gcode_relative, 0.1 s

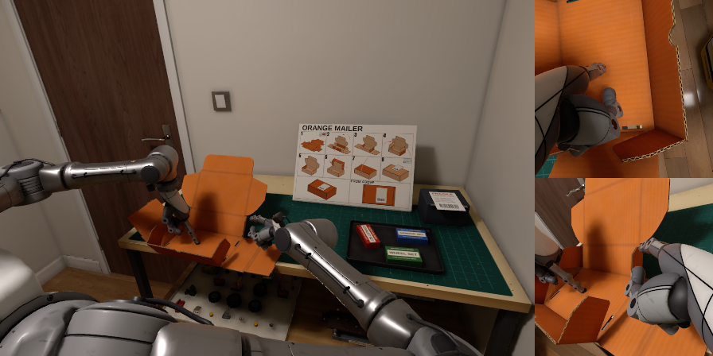R 578 -151 915, -24 81 -53, 96 27 -3, 0, tips 29 90 95, 29 155 104, 6 44 69, -10 41 63. L 603 133 904, -26 57 -78, -32 71 63, 0, tips 29 -91 94, 27 -158 101, 5 -43 69, -11 -41 64. Base. Camera -43 -444 1419, 86 30 -41, 29 -95 -7

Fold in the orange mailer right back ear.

T1 G91 G1 X0.1 Y0.5 Z0.0
T2 M100 (index) 1.9 -1.2 -2.3
